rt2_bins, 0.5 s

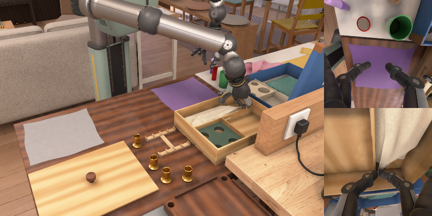R 712 49 860, 2 46 -89, -98 18 7, 0, tips 0 -8 144, 23 108 124, 0 9 144, -23 103 129. L 451 161 925, -2 -9 -100, 97 -26 0, 30, tips 0 25 144, 23 -102 129, 0 -23 147, -23 -102 129. Base. Camera 1177 -901 1505, -58 60 -55, 72 70 0

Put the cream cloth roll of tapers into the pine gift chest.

0 128 128 127 130 138 128 255 128 128 128 128 123 133 128 128 128 128 128 128 128 128 128 128 128 128 194 128 128 128 128 128 128 128 128 128 128 128 128 128 128 128
